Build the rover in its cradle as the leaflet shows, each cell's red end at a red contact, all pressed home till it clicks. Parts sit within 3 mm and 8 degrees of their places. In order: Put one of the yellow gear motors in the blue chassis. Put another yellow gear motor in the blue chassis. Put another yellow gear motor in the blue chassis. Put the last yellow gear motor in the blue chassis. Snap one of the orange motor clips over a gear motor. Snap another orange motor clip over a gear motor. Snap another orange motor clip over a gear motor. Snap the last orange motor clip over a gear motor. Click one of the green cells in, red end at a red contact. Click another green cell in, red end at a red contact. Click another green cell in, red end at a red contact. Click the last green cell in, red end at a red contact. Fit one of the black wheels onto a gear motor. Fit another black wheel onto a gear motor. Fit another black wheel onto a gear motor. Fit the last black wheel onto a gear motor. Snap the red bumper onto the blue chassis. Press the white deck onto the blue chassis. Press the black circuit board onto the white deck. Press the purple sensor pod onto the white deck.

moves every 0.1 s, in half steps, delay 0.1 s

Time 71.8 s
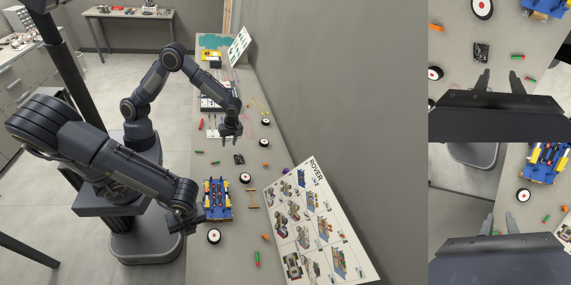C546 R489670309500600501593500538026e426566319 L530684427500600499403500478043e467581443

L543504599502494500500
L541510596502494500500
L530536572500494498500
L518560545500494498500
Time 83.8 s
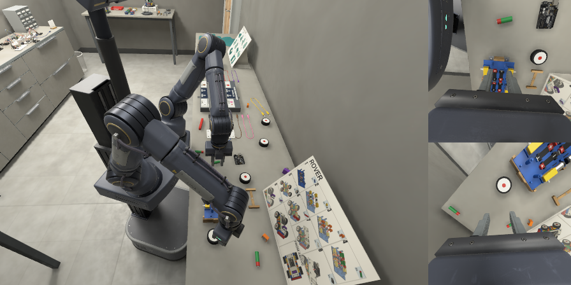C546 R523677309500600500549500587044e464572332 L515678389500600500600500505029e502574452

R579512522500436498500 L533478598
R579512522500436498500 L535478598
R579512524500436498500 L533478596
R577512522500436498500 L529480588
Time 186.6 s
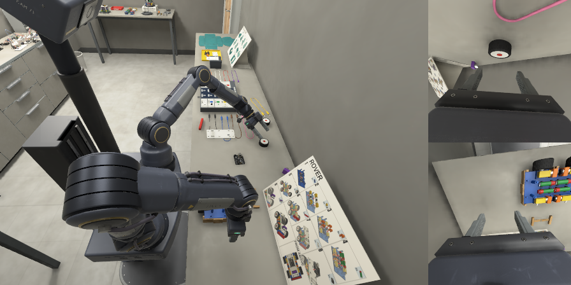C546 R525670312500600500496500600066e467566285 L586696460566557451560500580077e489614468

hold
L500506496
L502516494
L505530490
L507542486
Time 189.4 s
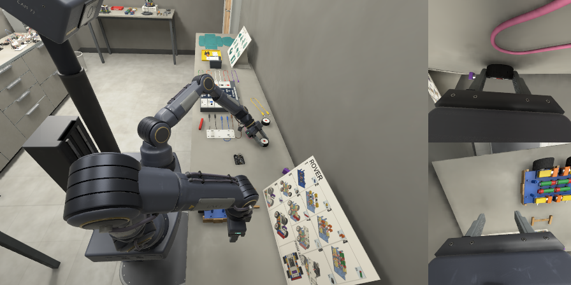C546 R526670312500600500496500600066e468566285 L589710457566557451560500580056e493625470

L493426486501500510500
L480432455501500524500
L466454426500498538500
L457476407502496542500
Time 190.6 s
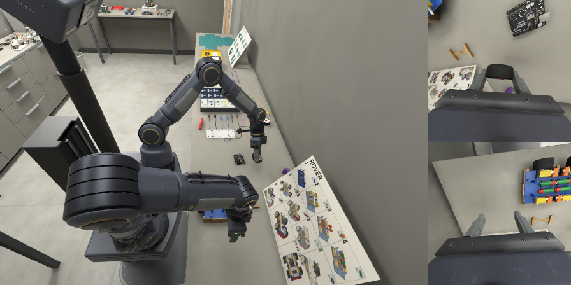C546 R526670312500600500496500600066e468565285 L566694408512592463535531589056e501588427

L451494401514488541500
L452492399516488541500
L451492401516488539500
L453492403518488537500
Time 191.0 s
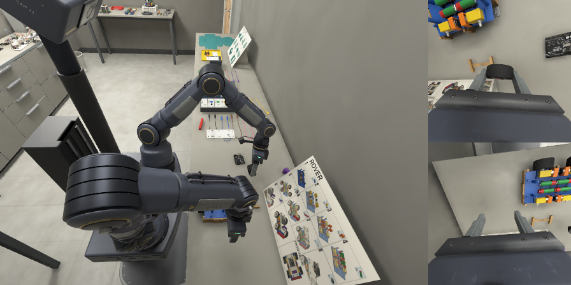C546 R525670312500600500496500600066e468565285 L556693387487595473518529594056e504586408

L451492403520490537500
L451490403520490537500e511530410
L449492401522488537500
L453500405524488535500
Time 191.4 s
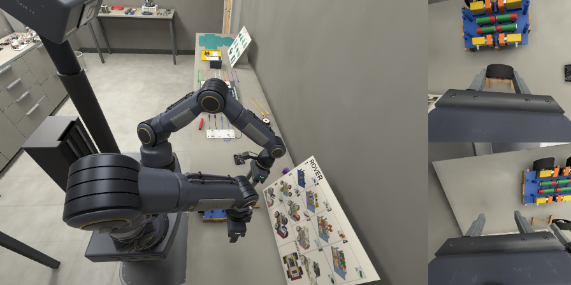C546 R525670312500600500496500600066e468566285 L546691366462592486503517598056e506590389

L457514413522490533500
L469544440519494525500
L482566471511496515500
L492558494504496506500
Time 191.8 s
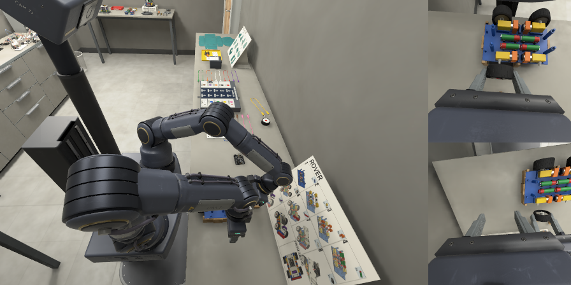C546 R525670312500600500496500600066e468566285 L539695351445584496496502600056e510602374

L498538500500498502500
L498518502
hold
hold
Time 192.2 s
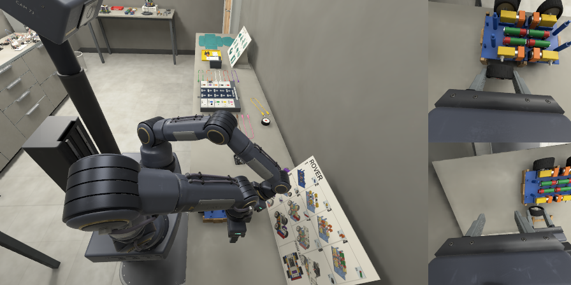C546 R526670312500600500496500600066e467566285 L538705350443582497494500600056e513609372

L500498502
hold
L494498504
L490496505
L488494503
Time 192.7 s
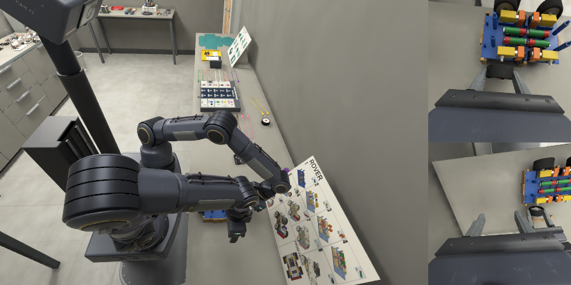C546 R526670312500600500496500600066e467566285 L538705350443582497494500600056e513609372

L488496501
L486498501
L486498501
L488498501
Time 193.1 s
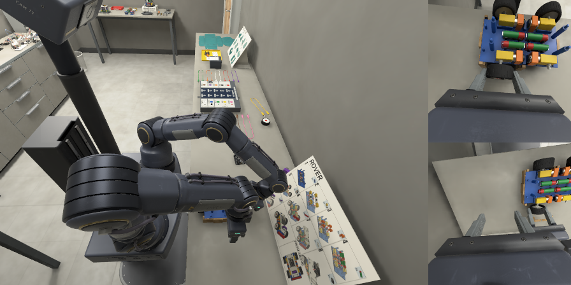C546 R525670312500600500496500600066e467566285 L536704350443582497494500600056e512607372

L488498501
hold
hold
L498498502
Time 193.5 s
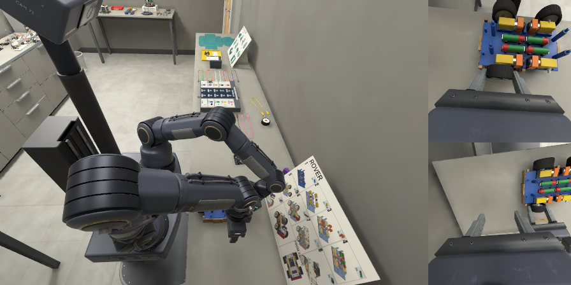C546 R526670312500600500496500600066e468566285 L534704350443582497494500600056e511605372

hold
L496498502
L486498501
L476500501
L468500500
L458502500502500504500
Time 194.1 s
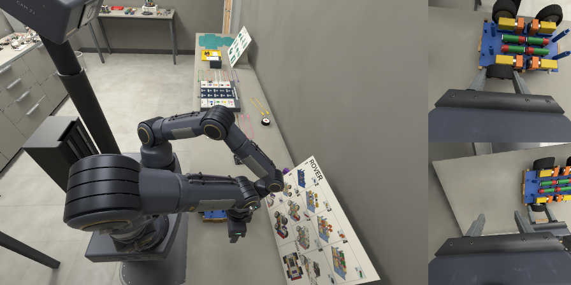C546 R526670312500600500496500600066e468566285 L534704350445583496494500600056e510604372

L458502500
L462502500
L478504501
L494504502
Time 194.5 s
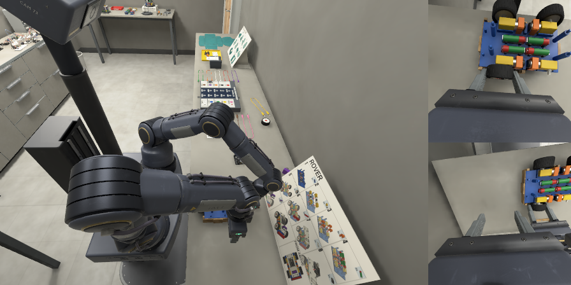C546 R526670312500600500496500600066e467566284 L533704350447585497494500600056e508601372

L504504502
L510500503
L510500503
hold
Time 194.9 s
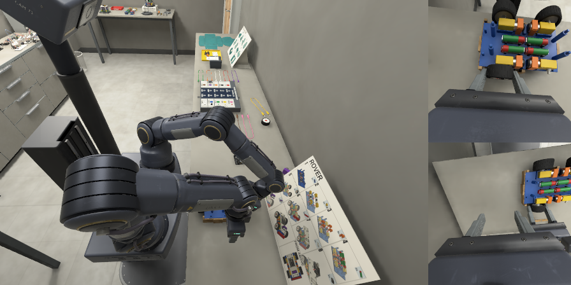C546 R525670312500600500496500600066e467566284 L534704350443582497494500600056e511605372

hold
hold
L502498502
L498498502500500496510
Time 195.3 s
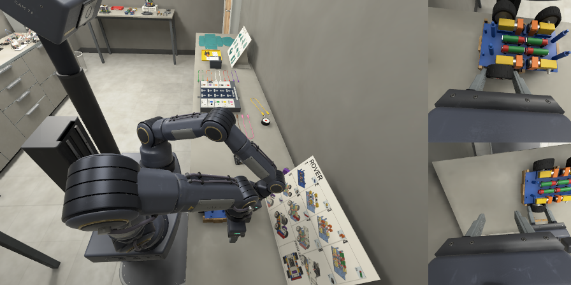C546 R525670312500600500496500600066e468566285 L534704350442581497494500600056e511606372

Le492496492
L498498500
hold
hold
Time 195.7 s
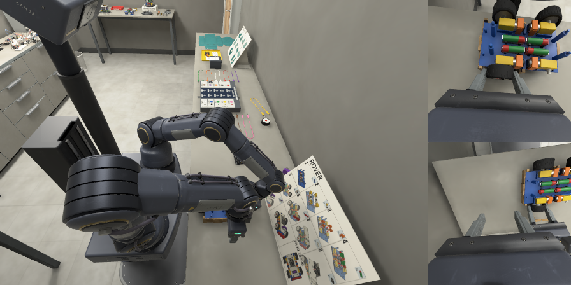C546 R526670312500600500496500600066e467566285 L534704350443582497494499600056e510605371

L498498502
hold
hold
hold
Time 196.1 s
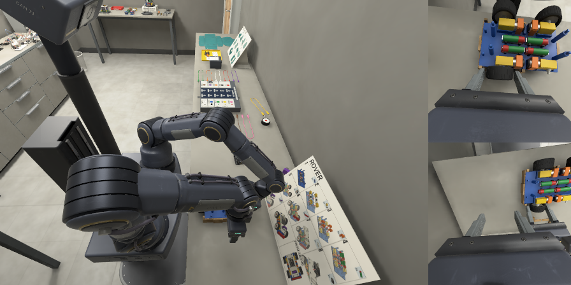C546 R526670312500600500496500600066e467566285 L534704350443582497494499600066e510605371

L506488500
L514476503
L530456506
L541440512500500496500
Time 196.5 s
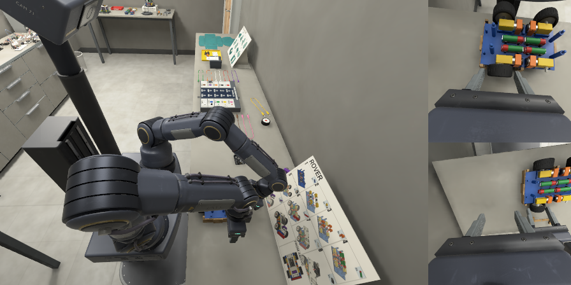C546 R525670312500600500496500600066e467566285 L536701350443582497494500600066e510605372

L550444537501500486500
L552454567501500476503
L545476591502500472500
L539492600502500472505
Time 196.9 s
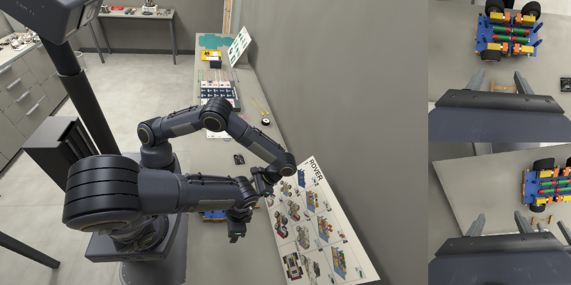C546 R525670312500600500496500600066e467566285 L547690360454589498494500600066e509599377

L536498606502500470500
L536498608502500470506
L534498604502500472500e486470541
L534498606502500472505e488474541
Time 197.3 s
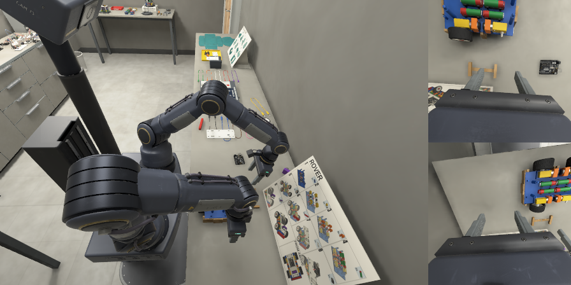C546 R525670312500600500496500600066e467566285 L554690380471596498494500600068e506591387

L534496604502502470500e488478543
L534496604502500470500
L536496606502500470500
L534496604504500472503
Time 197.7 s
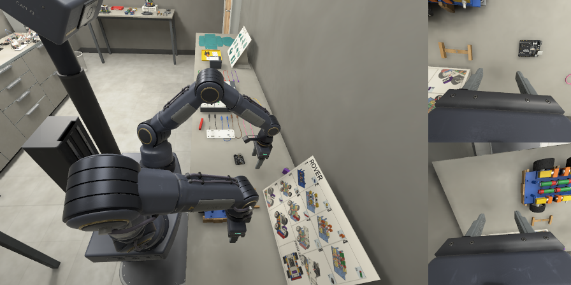C546 R525670312500600500496500600066e467566285 L563689405495600499494501600073e503586397

L536496606504500472500
L536496604502500470500
L534494602502500470500
L534494602502500472500
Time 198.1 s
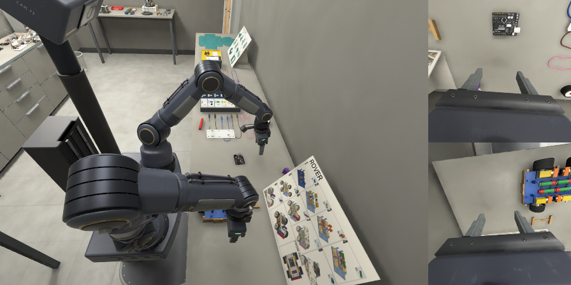C546 R526670312500600500496500600066e467566285 L571689428516599501495500600076e501584410

L534494602502500472500
L534492604502500470500
L534490606502500470500
L534492604502498470500
